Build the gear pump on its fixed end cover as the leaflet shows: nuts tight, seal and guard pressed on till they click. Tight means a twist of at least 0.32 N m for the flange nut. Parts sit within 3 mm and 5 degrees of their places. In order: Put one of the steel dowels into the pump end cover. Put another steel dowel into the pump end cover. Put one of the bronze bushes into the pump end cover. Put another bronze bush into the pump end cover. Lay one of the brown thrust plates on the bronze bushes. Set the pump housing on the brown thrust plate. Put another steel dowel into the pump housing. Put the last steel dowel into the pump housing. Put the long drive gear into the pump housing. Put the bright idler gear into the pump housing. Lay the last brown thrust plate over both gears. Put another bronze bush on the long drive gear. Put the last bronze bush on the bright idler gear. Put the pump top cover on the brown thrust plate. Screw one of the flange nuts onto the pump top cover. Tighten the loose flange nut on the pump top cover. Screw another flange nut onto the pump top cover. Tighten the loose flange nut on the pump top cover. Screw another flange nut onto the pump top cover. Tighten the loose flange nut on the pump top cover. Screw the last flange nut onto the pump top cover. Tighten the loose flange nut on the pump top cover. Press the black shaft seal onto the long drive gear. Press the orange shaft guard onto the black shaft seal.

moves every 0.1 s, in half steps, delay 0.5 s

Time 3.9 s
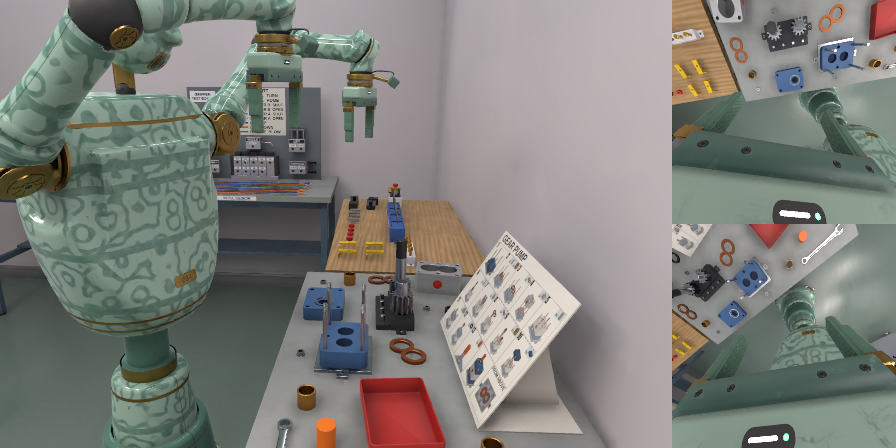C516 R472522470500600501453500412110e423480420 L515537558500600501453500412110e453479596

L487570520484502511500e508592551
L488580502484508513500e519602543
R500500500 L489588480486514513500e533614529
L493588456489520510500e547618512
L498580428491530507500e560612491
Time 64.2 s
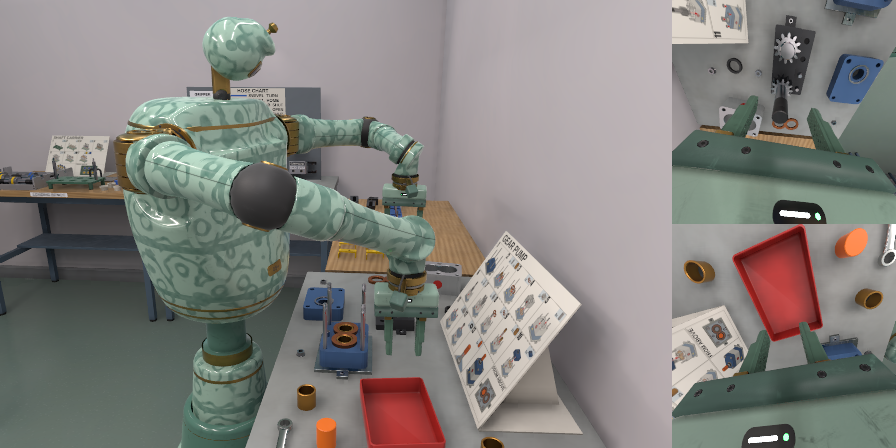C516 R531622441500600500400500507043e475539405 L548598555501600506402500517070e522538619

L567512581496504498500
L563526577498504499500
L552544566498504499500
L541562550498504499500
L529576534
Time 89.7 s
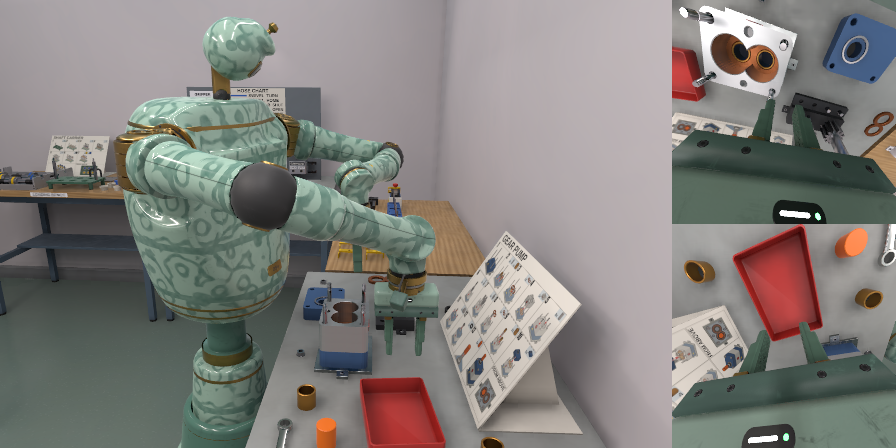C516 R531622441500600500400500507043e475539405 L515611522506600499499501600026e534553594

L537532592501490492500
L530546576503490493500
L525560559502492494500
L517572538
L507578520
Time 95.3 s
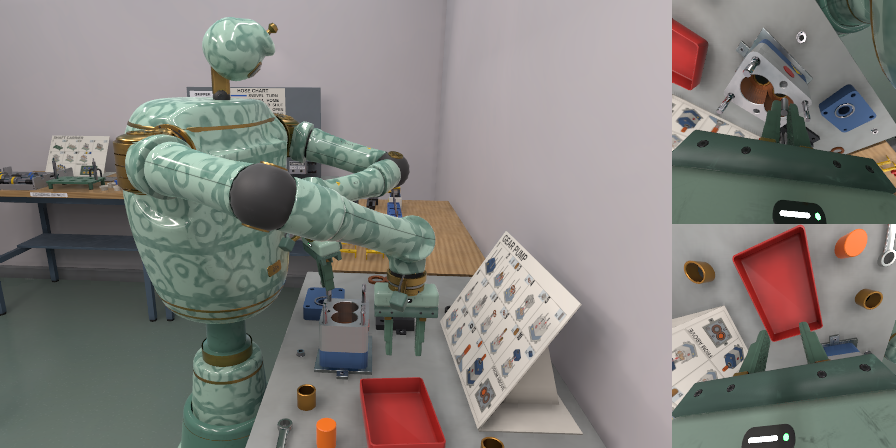C516 R531622441500600500400500507043e475539405 L494619500515599508456499590011e534559548

hold
hold
hold
L502504501
L502508501
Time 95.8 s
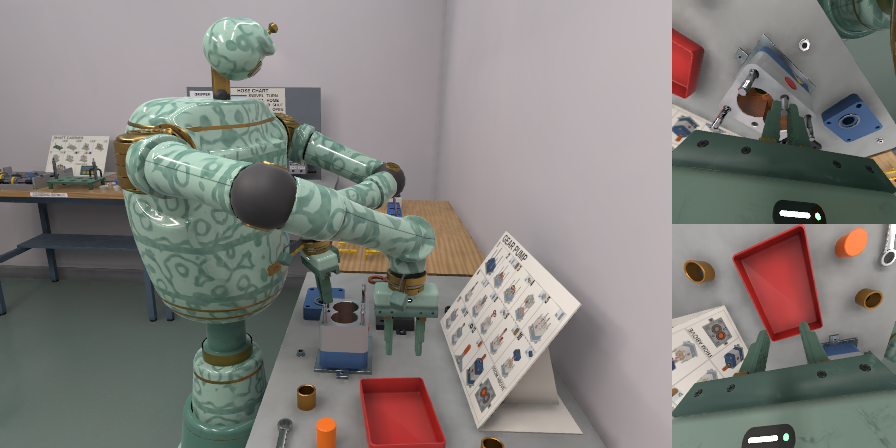C516 R531622441500600500400500507043e475539405 L494623499515599507456500590011e533562549

L501512503
L501514503
L499516502
L498516499
L500514500
L500510500
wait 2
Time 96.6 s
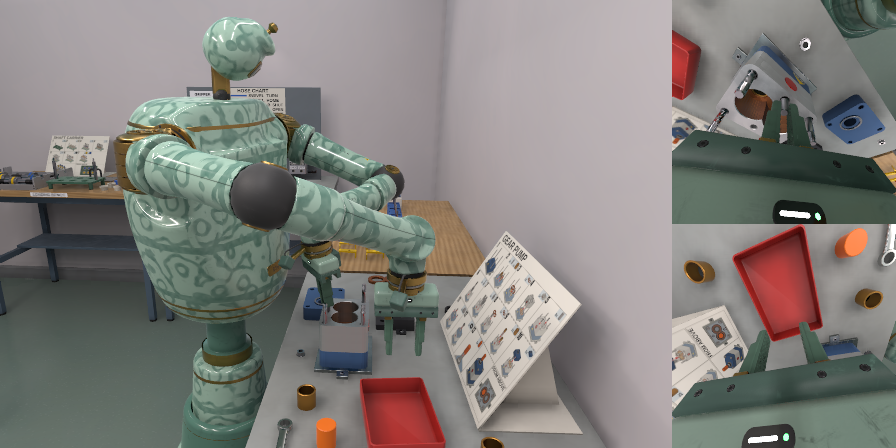C516 R531622441500600500400500507043e475539405 L494626499514599507456500590011e533565550

hold
hold
hold
L500502500500500500510
L500502500502500501509
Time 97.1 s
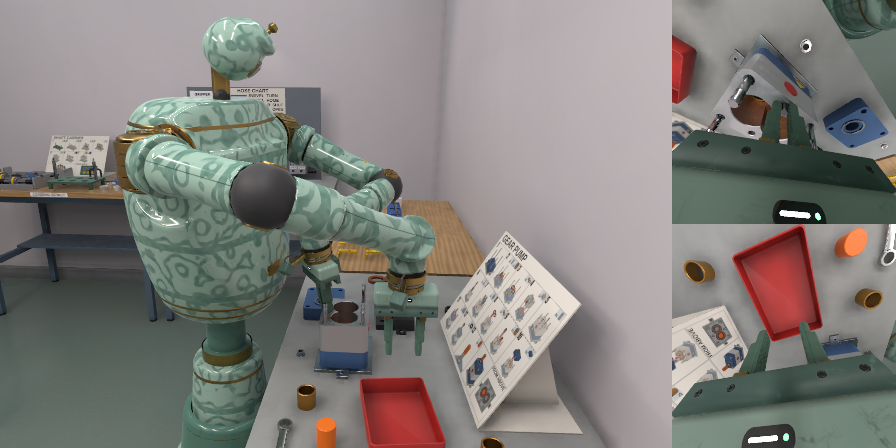C516 R531622441500600500400500507043e475539405 L494629499515599507456500590011e532567551

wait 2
L499488502
L499470502
L502446505497492501507
L510422513497480503500e524438510
L518418529498462506500e527434533
L527434544494442508500
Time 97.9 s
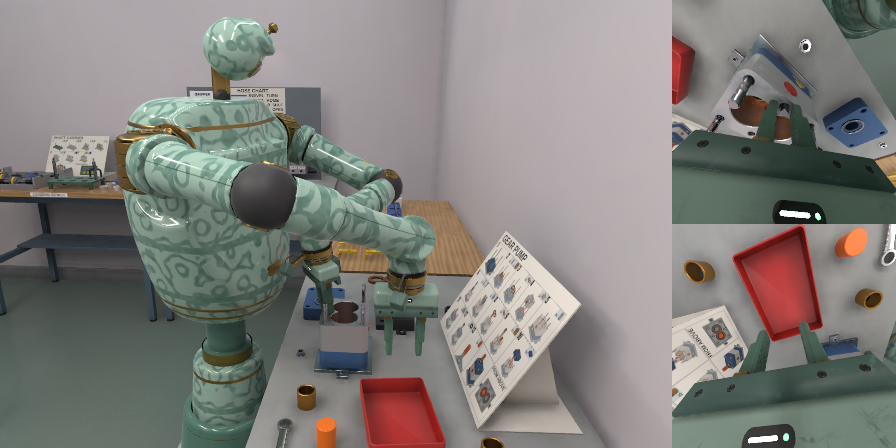C516 R531622441500600500400500507043e475539405 L494629499514599508456499590020e532566550

L532460553492428509500
L536486559489420510500
L538502560488418508500e497504618
L538514558487420505500
L541518557486420503500
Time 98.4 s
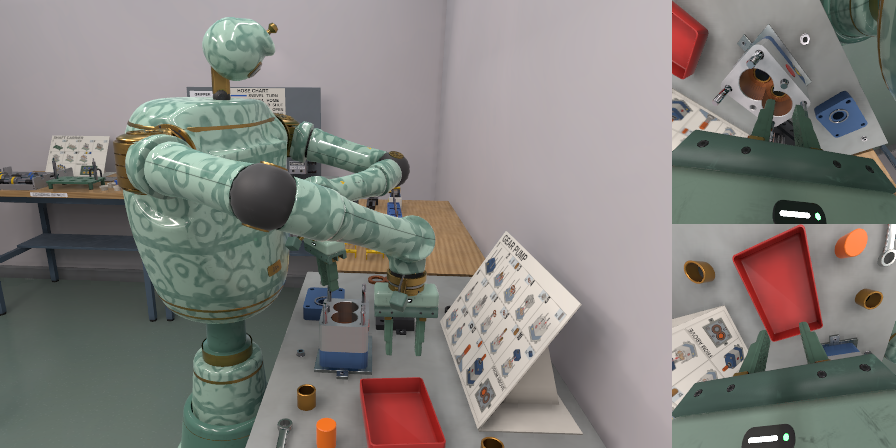C516 R531622441500600500400500507043e475539405 L497611504510599508438500579027e538551558

L540520559485420500500
L542522559486420498500
L543520558486420496500
L545520558488420493500
L545520558487422490500
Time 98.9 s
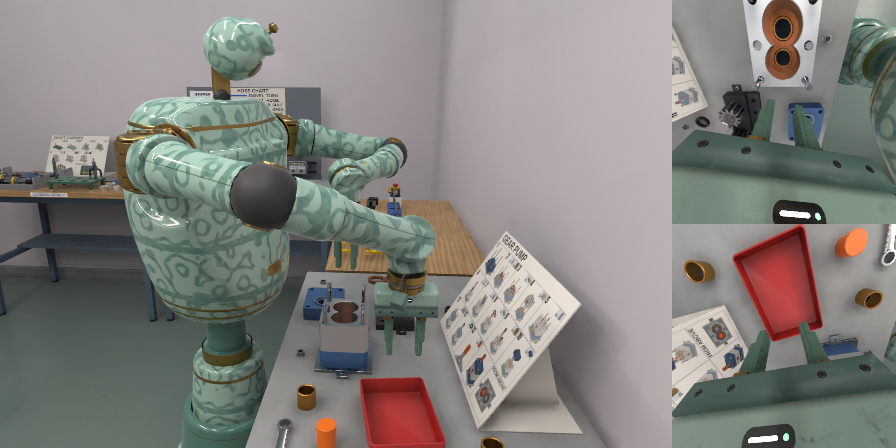C516 R531622441500600500400500507043e475539405 L508610519499600499401500515027e536550589

L544522560490422489500
L545526563492420488500
L544536560493424486500
L541550557495430487500
L532564547497444488500
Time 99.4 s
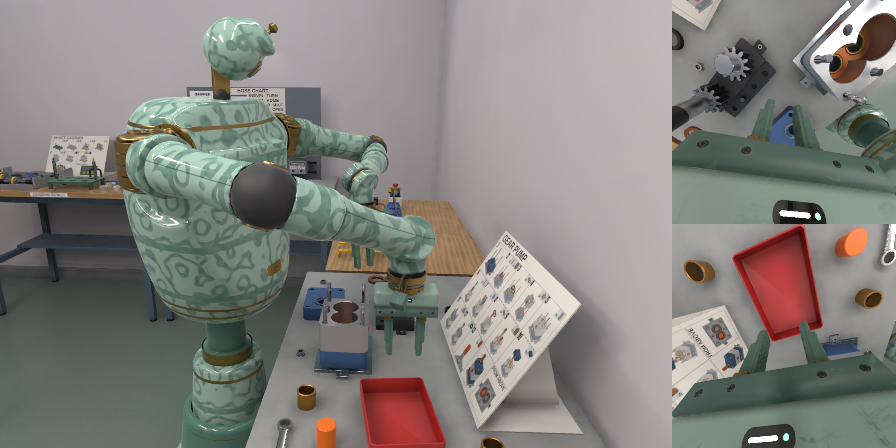C516 R531622441500600500400500507043e475539405 L520616535509599488419500441027e523551615

L519574532499462491500
L510570517500478496500
L502552505
L498530499
L498512499
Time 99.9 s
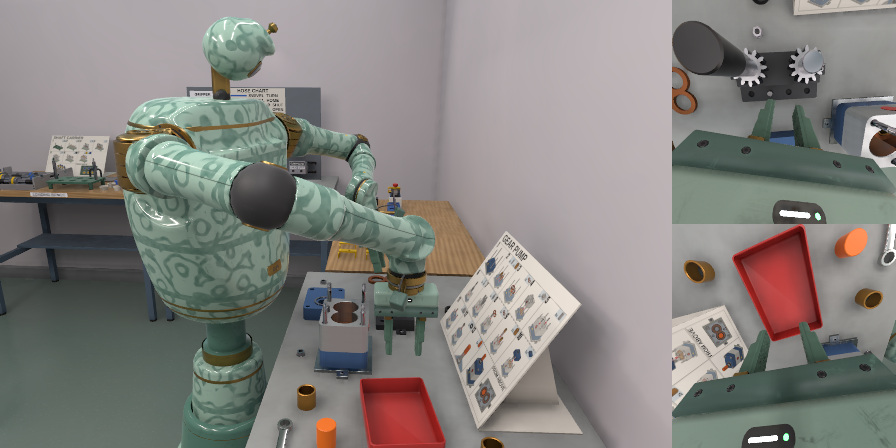C516 R531622441500600500400500507043e475539405 L532627552527596494478500403027e515553624

hold
hold
hold
hold
hold
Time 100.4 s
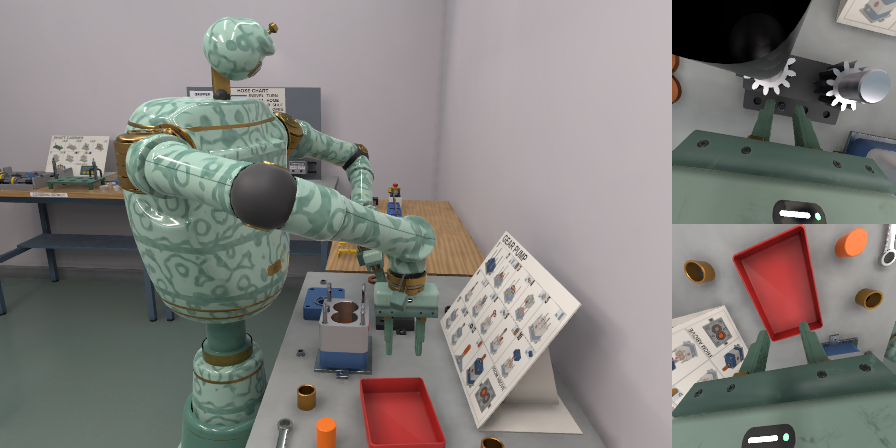C516 R531622441500600500400500507043e475539405 L534641555530595498492500400027e515559622

hold
L500506500
L497516501
L496526500
L497530501499500497500
L497530501
L497526501
L498520499
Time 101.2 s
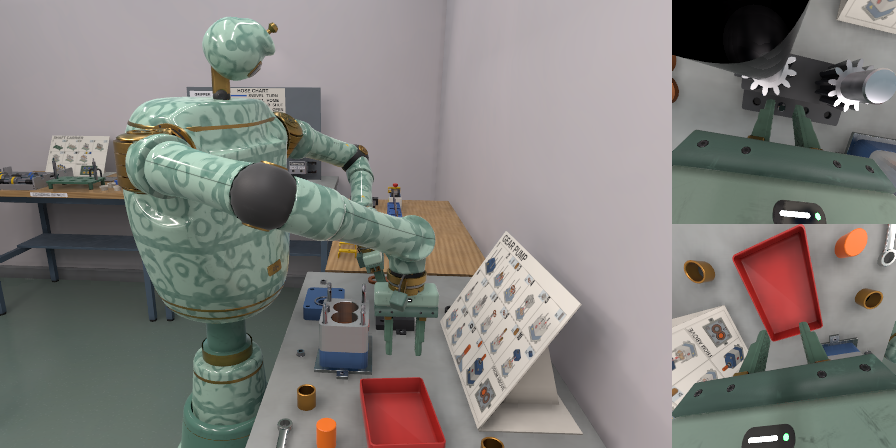C516 R531622441500600500400500507043e475539405 L534643555530595498491500400027e515560621

L500512500
hold
hold
L498500499500500500474
hold
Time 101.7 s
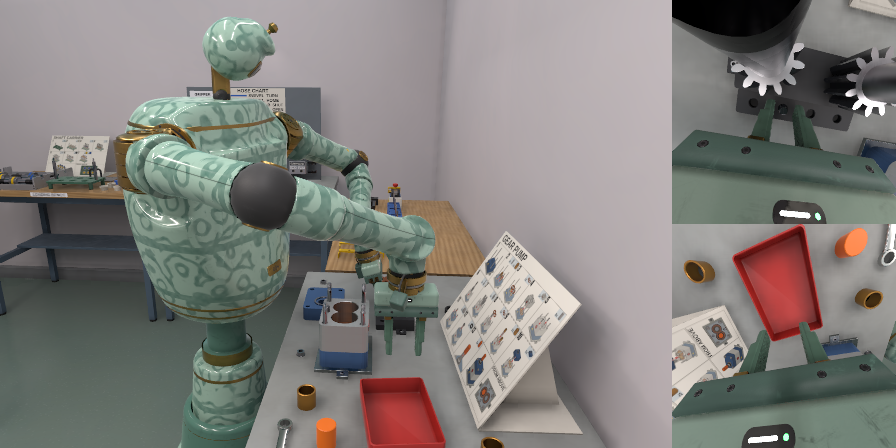C516 R531622441500600500400500507043e475539405 L533650555531595497492500400027e515563619

hold
hold
hold
hold
L500480500
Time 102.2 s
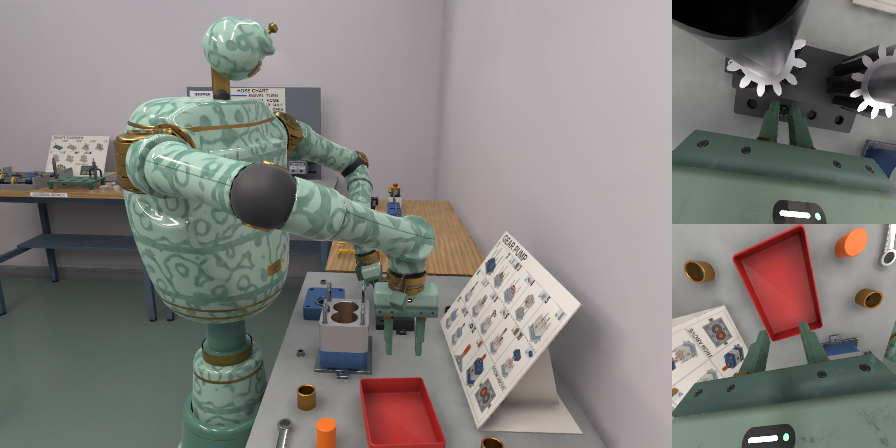C516 R531622441500600500400500507043e475539405 L534651555531595497492500400011e515564619

L500458500
L500432500e503464514
L500410496
L494402482
L490406467500502500500
L486418446500506500500
L480434426502510501500
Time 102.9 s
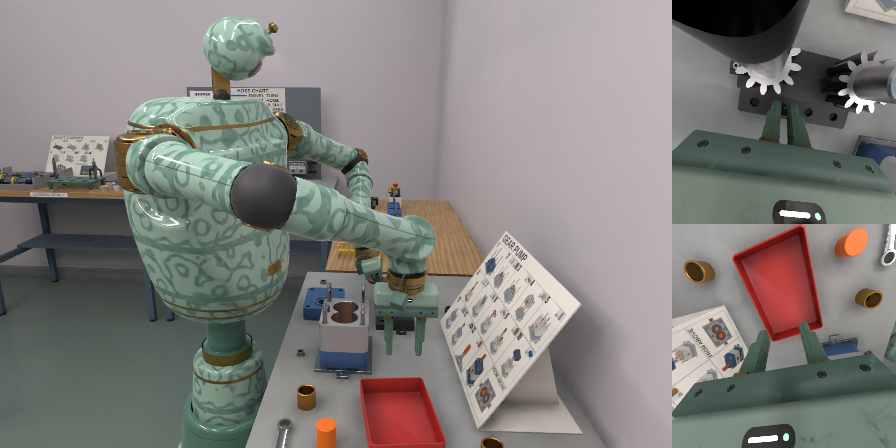C516 R531622441500600500400500507043e475539405 L534642555531595497491500400011e515559621

L475448411502512501500e564508417
L472458403499512502500e564504401
L470462402499512502500
L470464402500512500500
L472468403500512500500
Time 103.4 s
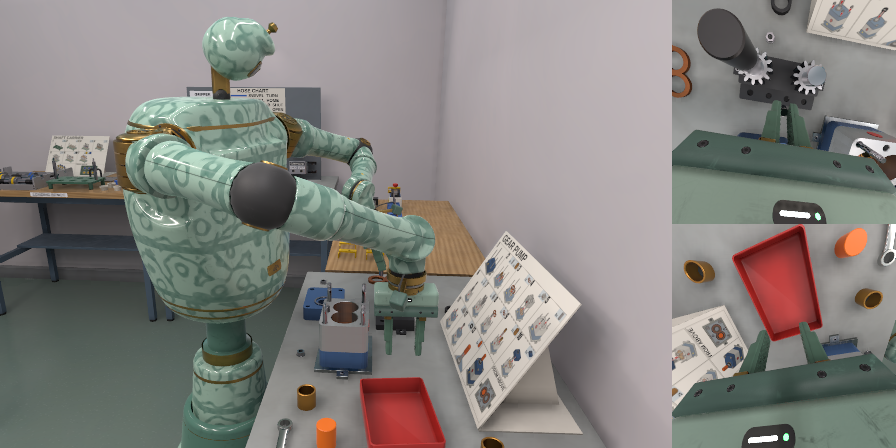C516 R531622441500600500400500507043e475539405 L530619544531595496487500401011e521555616

L471476405500512500500
L471498409498512499500
L476520420497510501500
L481546442497508501500
L488562462498506499500
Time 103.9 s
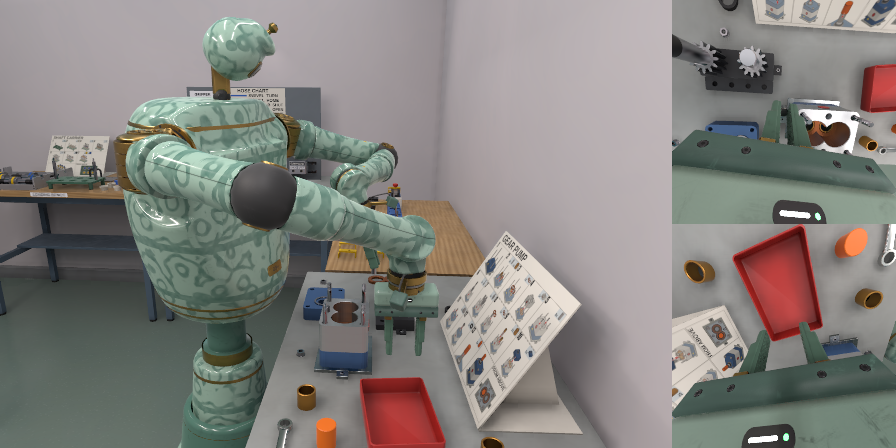C516 R531622441500600500400500507043e475539405 L523609517530595493476500403011e536554586

L493558482
L496542494
L497522501
Le495512507
hold
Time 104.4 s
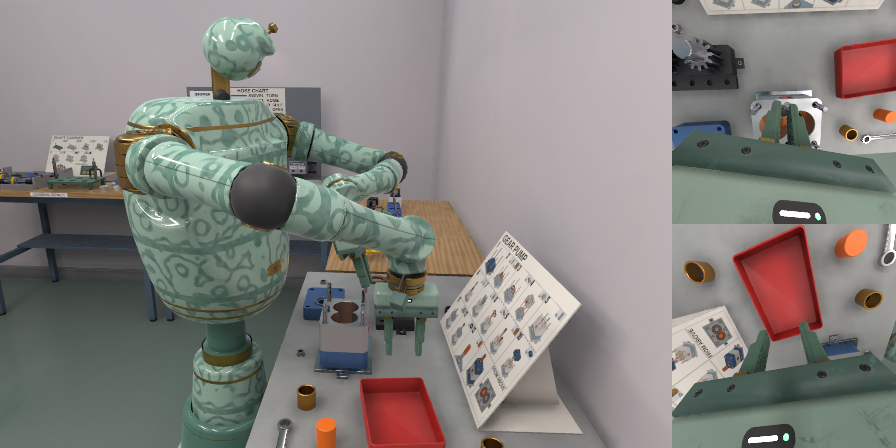C516 R531622441500600500400500507043e475539405 L517617498529595490468500405011e536561566

hold
hold
hold
hold
L500504500
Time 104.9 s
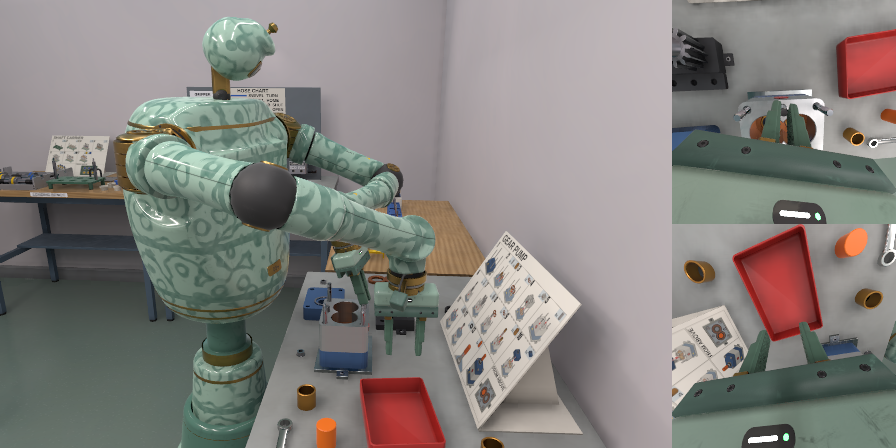C516 R531622441500600500400500507043e475539405 L516623497529595489468499405011e534566566

L498508499499500502500
L497510501
L499512502
L500516500
L498518499
L500516500
L500510500
hold
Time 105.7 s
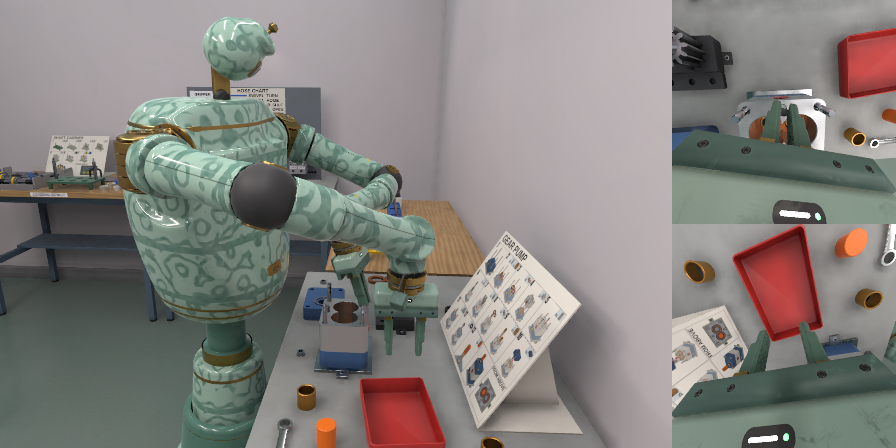C516 R531622441500600500400500507043e475539405 L516625497528595489468499405011e534567567

hold
hold
hold
hold
L500502500502500501510
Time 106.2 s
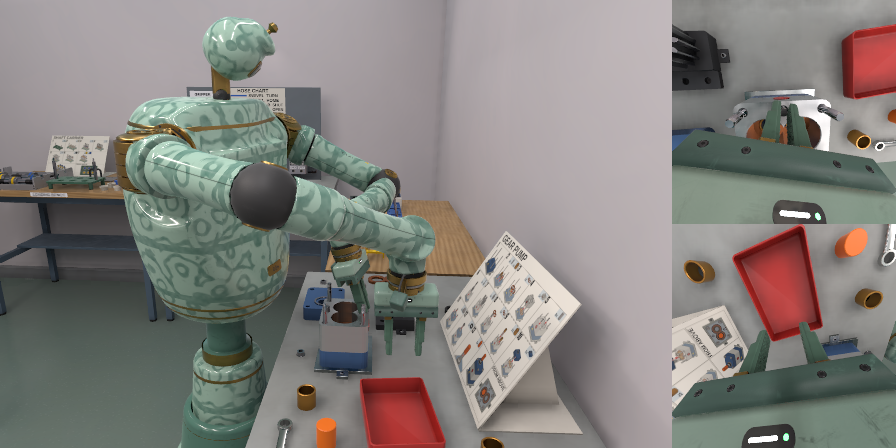C516 R531622441500600500400500507043e475539405 L516628497528595489468499405011e533569567

L500502500502500501509
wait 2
L499490502
L499472502
L504450506500500500527
L508428517501498503500
L514422532502496505500
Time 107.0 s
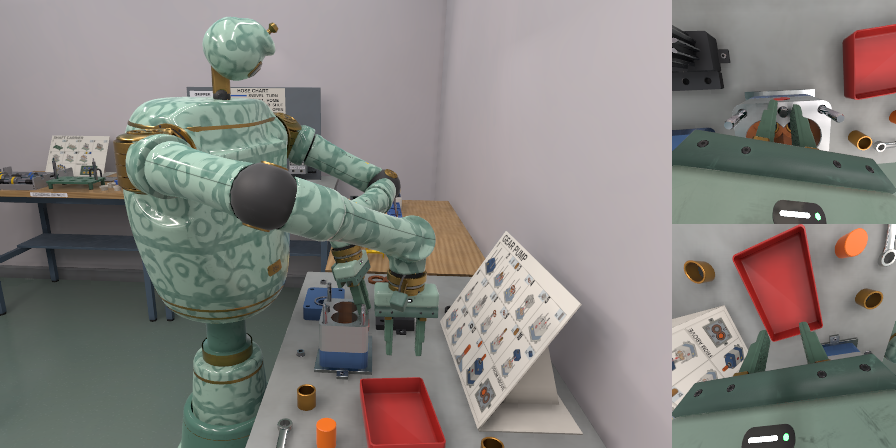C516 R531622441500600500400500507043e475539405 L516629497528596490468499405020e533569567

L525434554503494508500
L533450571502492510500
L538466584504490511500
L542476590506490511500e483478606
L542480590505490513500e473482604
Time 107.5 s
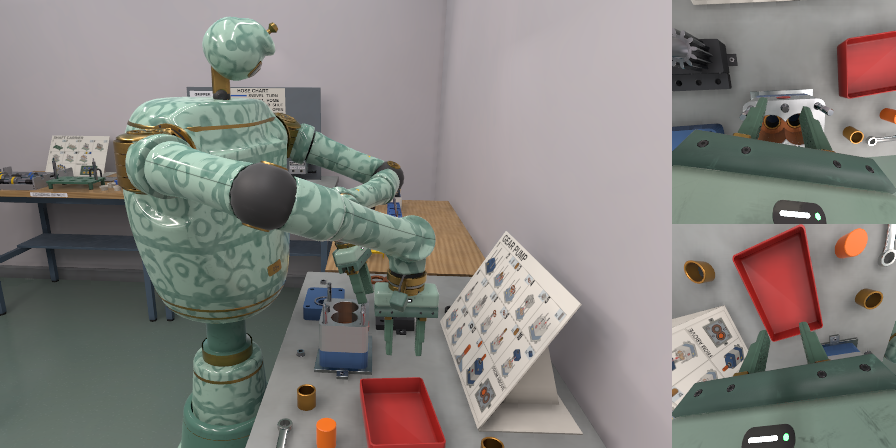C516 R531622441500600500400500507043e475539405 L518616500527596490468499405047e537559570

L541482592505488513500e466478599
L541482592503488512500
L539482591503490512500
L540482589503490512500
L540482589503490512500
